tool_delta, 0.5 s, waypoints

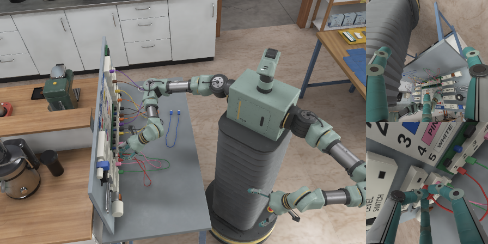R -361 1253 919, -78 62 -10, 61 79 9, 6, tips 0 -5 141, 13 3 144, -14 3 144. L 300 1206 598, -41 85 34, -22 27 -94, 142, tips 0 82 147, 71 -41 147, -71 -41 147. Base. Camera 1491, -3 74 67, 100 4 0

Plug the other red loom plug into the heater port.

R501490515499501501513t500500501i464492472m537493472 L500500500500500500500 B500500500
